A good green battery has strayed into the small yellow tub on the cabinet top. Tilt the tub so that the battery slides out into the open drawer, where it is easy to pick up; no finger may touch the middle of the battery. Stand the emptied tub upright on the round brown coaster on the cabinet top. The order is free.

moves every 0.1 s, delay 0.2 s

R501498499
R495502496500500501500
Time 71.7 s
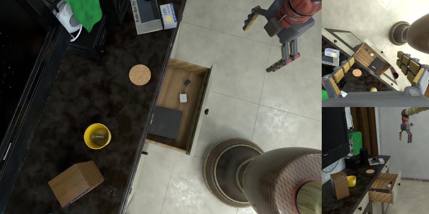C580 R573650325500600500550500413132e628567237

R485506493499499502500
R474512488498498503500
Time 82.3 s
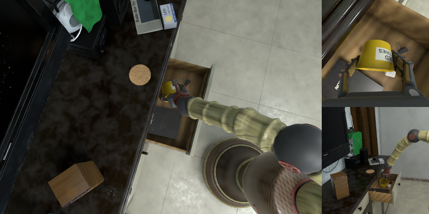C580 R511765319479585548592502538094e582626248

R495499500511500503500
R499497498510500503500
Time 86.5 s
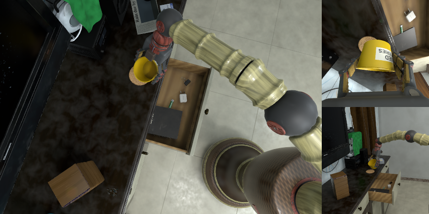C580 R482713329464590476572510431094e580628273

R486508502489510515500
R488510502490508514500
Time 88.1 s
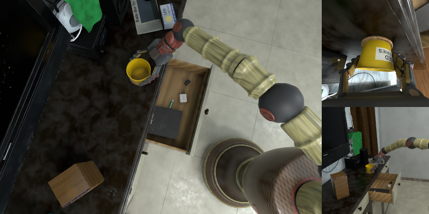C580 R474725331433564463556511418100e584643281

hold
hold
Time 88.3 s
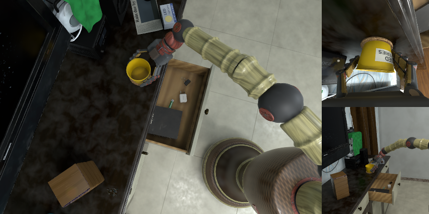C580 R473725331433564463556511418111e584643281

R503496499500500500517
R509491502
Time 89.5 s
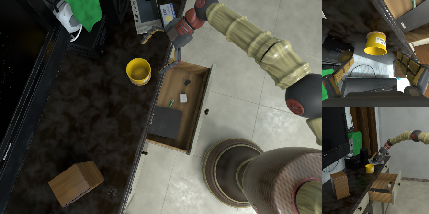C580 R492699341432564463556512418132e595627283

R504492501
hold
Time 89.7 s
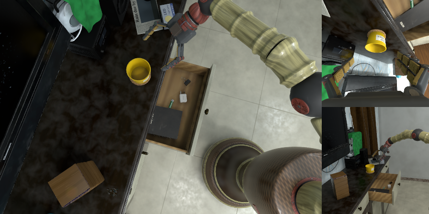C580 R493697342432564463556512418132e596625283

hold
hold
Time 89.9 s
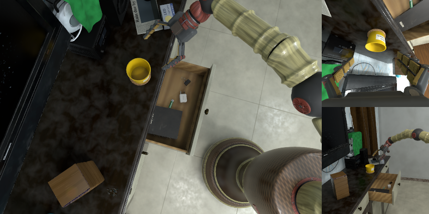C580 R493697342433564463556511418132e596625283

hold
hold
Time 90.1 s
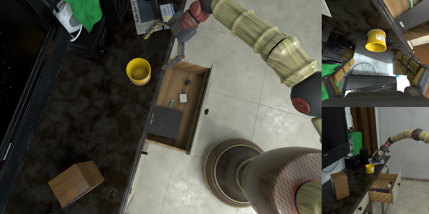C580 R493697342433564463556511418132e596625283

hold
hold
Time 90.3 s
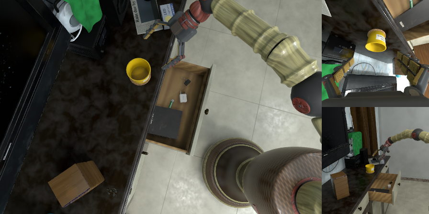C580 R493697342433564463556511418132e596625283

hold
hold
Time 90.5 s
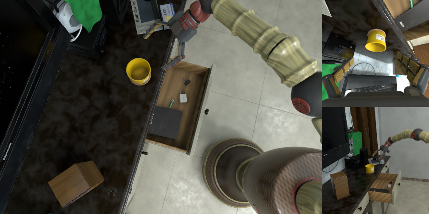C580 R493697342433564463556511418132e596625283

hold
hold
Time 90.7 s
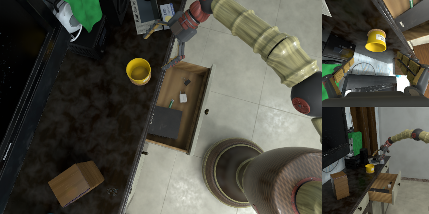C580 R493697342433564463556511418132e596625283

done
